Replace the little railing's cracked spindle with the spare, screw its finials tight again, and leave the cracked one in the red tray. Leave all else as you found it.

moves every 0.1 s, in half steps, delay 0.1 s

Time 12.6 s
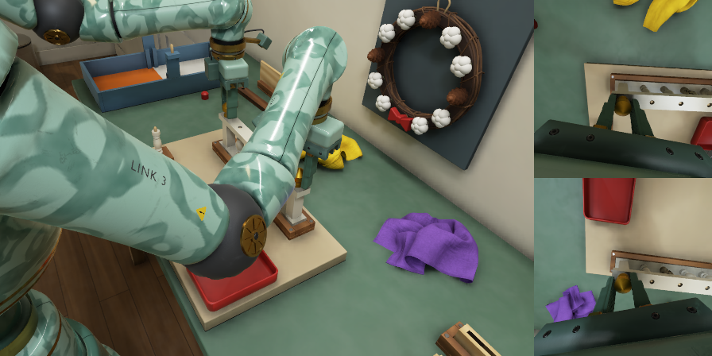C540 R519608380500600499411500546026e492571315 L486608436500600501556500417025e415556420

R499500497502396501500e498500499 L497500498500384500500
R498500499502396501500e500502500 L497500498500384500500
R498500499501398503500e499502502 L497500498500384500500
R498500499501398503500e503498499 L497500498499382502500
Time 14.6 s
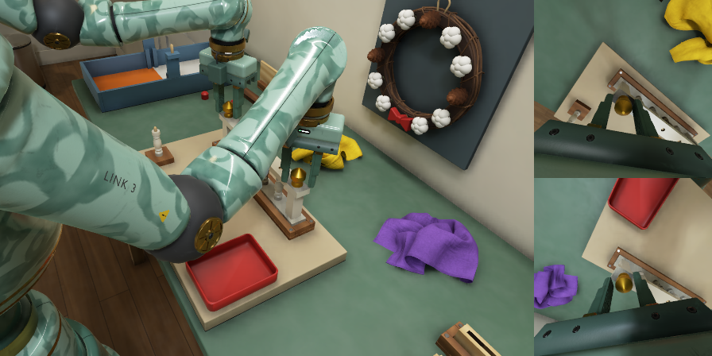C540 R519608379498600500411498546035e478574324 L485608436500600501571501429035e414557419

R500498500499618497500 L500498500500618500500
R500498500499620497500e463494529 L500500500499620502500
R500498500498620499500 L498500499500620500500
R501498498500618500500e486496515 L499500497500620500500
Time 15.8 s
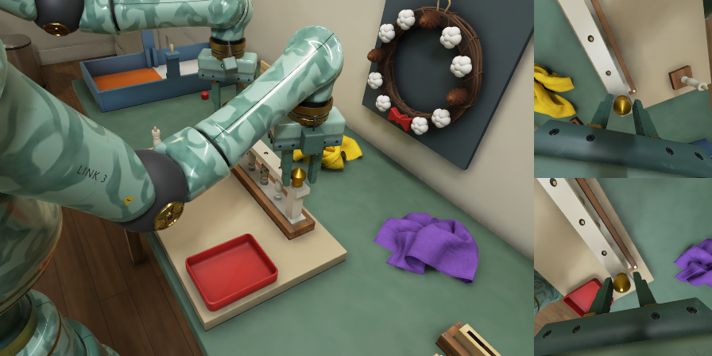C540 R519608379500600499600500500035e470573331 L485608436499600500405499531035e414552424

R498500499500620500500e500500500 L498500499500620500500
R500500500500620500500e498498503 L498500499500620500500
R500498500500620500500e500498500 L501498498500618500500
R500498500500612500479e501500498 L500498500500612500479
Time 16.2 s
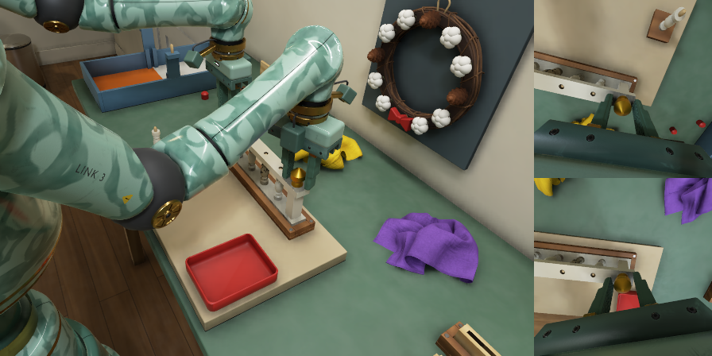C540 R519608380499600499562500421035e470573332 L485608436499600501465499594035e414551425

R499500497500568500500 L500498500498570499500
R498500499500524500500 L498500499498524499500
hold
R498500499500492500500 L498500499500492500500
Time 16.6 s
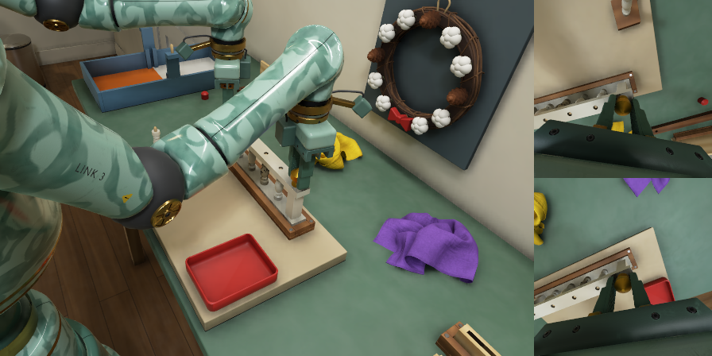C540 R519608379499600499535500406026e469573332 L485608436500600500496500600025e414551425

R500500500500450500500e517506485 L498500499500450500500
R498500499500404500500 L500500500500406500500
R499500497500384500500e536506469 L500500500500386500500
R499500497500382500500 L500500500500380500500
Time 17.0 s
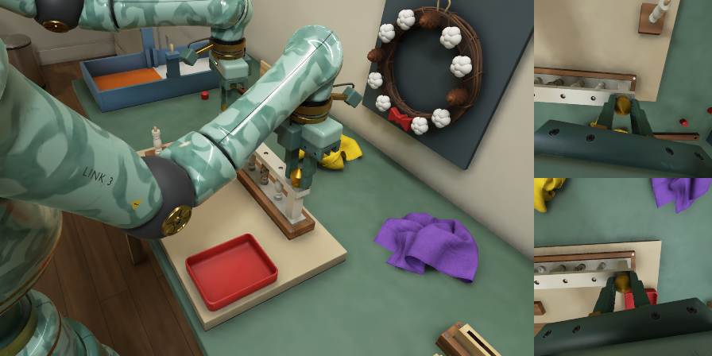C540 R519608380500600499580500441026e474574328 L485608436500600500442500582025e414552425

R499500497500380500500e542500467 L499500502500378500500
R499500497499380502500 L497500501500382500500
R499500497499380502500 L497500501500382500500
R500502496499380502500e545494469 L499500502500380500500
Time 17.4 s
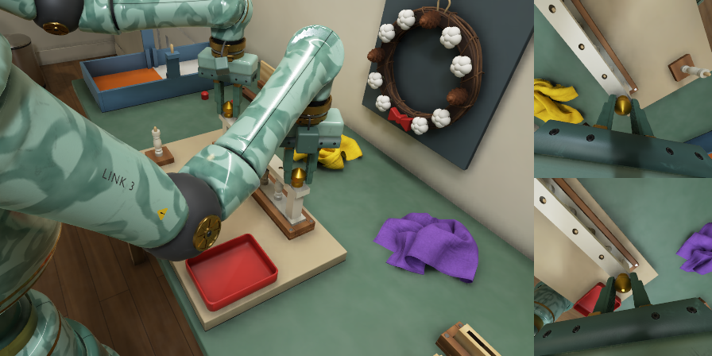C540 R519608380500600500599500514026e480574323 L485608435500600500401500517025e414552424

R500502496500380500500 L497500501500380500500
R500502496500378500500 L497500501500380500500
R502502497497378501500 L497500501500380500500
R502502497497380501500e525488487 L497500501500380500500
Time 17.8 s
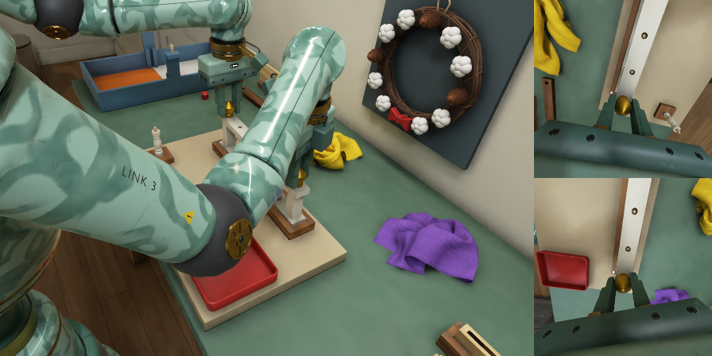C540 R519608380500600500550500586026e488572317 L485608435500600500425500434025e414554423

R502502497498382499500e511494493 L497500501500380500500
R502502497500378500500e505498496 L497500501500380500500
R502502497500378500500e503500499 L497500501500380500500
R503502499500380500500e500500500 L497500501500380500500
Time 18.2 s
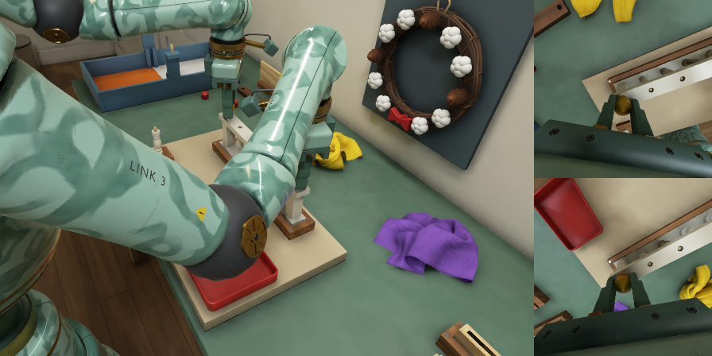C540 R519608380499600500464500593026e492571315 L486608436500600501505501400025e414555421

R503502499500380500500e499500502 L497500501500380500500
R501502498502380501500e497502501 L496500500500382500500
R500502500502380501500e497502501 L496500500500382500500
R500502500502380501500e497502501 L498500499500380500500
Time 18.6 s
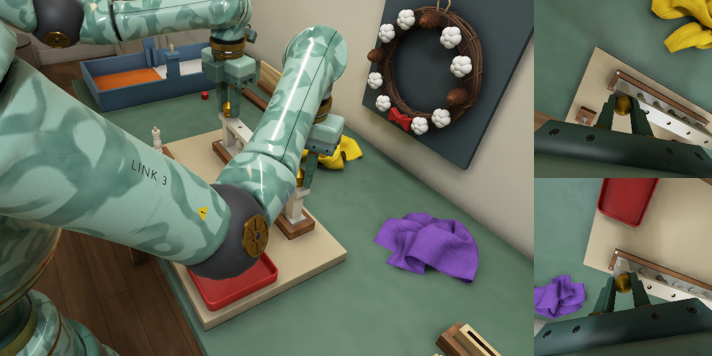C540 R519608379500600499402500520026e492571315 L485608436500600501587500450025e415557418

R500502500502378501500e497502501 L498500499500380500500e503504492
R500502500502378501500e497502501 L498500499500380500500
R498502499501380503500e497500501 L498500499500380500500
R498502499501388503500e499500502 L498500499500388500500
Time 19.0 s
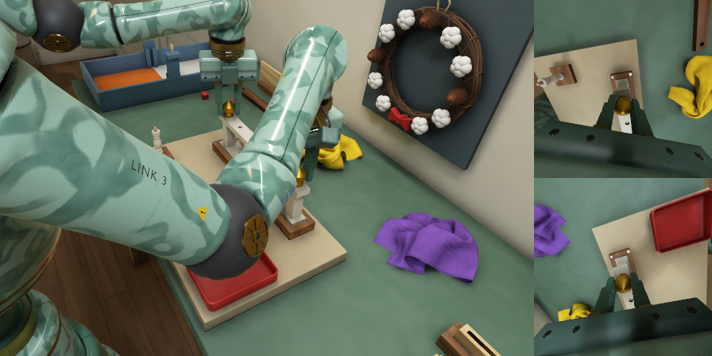C540 R519608379500600500416500445026e492571315 L485608436500600501596500526025e415558417

R498502499501428503500 L498500499500430500500
hold
L498500499500496500500
hold
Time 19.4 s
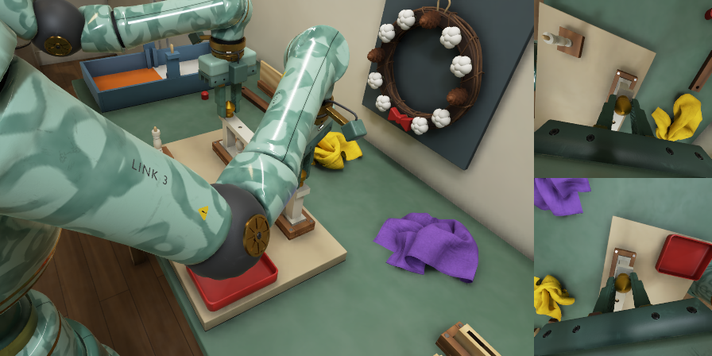C540 R519608380499600500447500415026e493570315 L485608436500600501577500564025e416559415

hold
R497502498500500500510 L498500499500500500510
hold
R498502499
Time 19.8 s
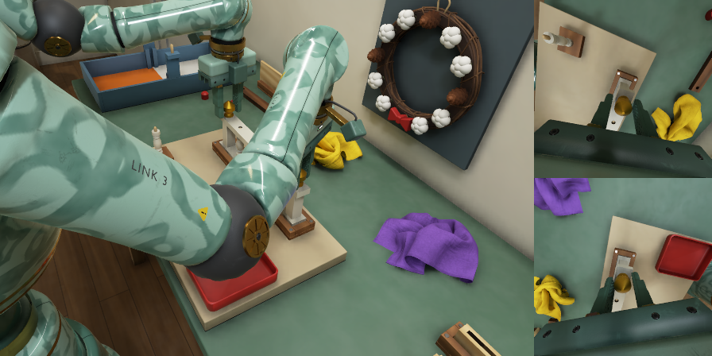C540 R519608379499600500447500415036e492571315 L485608436499600501577500564035e416559415

L500498500
R500498500500508500500 L500498500500508500500
R500498500500550500500 L500498500500550500500
R500498500500594500500 L500498500500594500500
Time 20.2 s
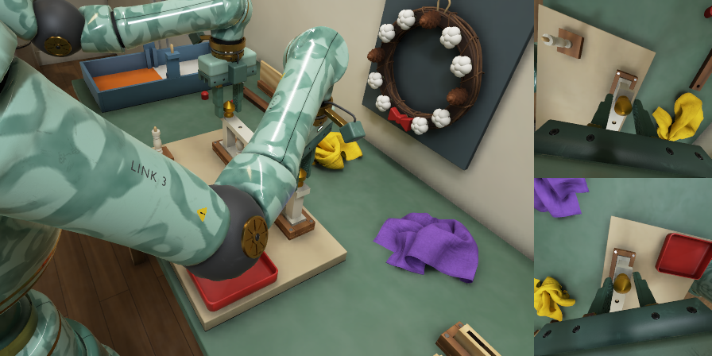C540 R519608379499600500441500419036e492571315 L485608436499600501581500559035e416559415

R499498502500614500500 L500500500500616500500
R499500502498618499500 L500500500500618500500
R498500499498620499500 L498498499500620500500
R498498499500618500500 L498498499500618500500
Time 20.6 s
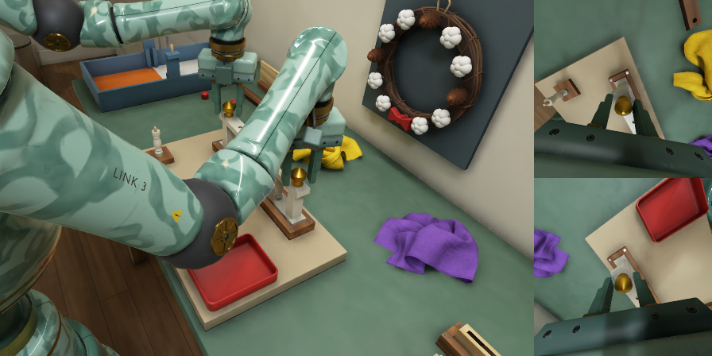C540 R519608380499600500400499491036e485573320 L485608436500600501598500478035e415557417

R500498500501618498500 L498500499500620500500
R500498500498620499500 L501500498500620500500
R500498500498618499500e464496531 L500498500500620500500
R500500500498618499500 L500498500500618500500
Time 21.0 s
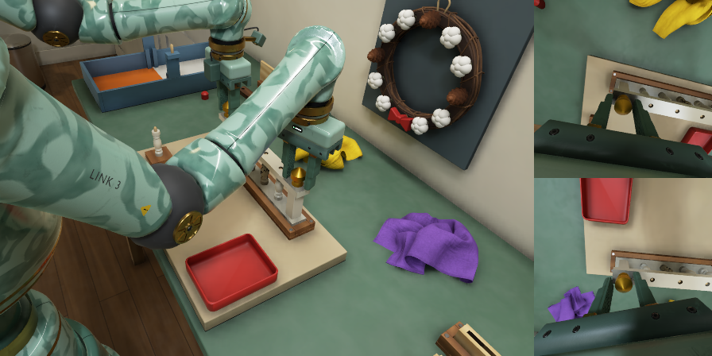C540 R519608379499600500431499572036e475574326 L485608436501600501544500410035e414556420

R500500500498620499500e469494527 L498500499500620500500
R500498500498618499500e485496512 L498500499500618500500
R500498500501616498500e500500500 L500498500500618500500
R500500500501618498500e502502497 L500498500502618501500
